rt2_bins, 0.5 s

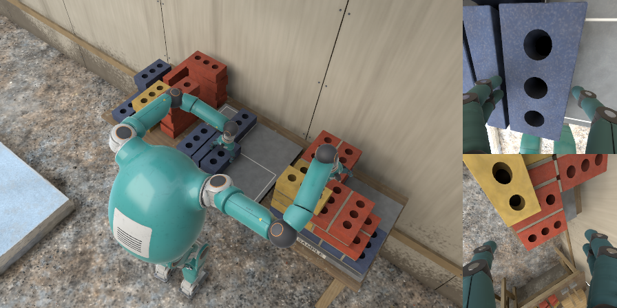R 308 -596 466, 26 -26 -93, 85 -39 35, 126, tips 0 -75 146, 12 74 147, -12 74 147. L 433 -30 115, 2 19 -98, -12 -97 -19, 104, tips 0 58 147, 12 -63 147, -12 -63 147. Base. Camera -587 -616 1704, 53 28 -80, 51 -86 4

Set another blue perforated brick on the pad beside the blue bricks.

0 128 128 128 128 128 128 0 128 128 128 128 128 128 128 128 128 126 147 172 127 128 128 12 128 132 128 128 125 128 128 125 128 128 128 128
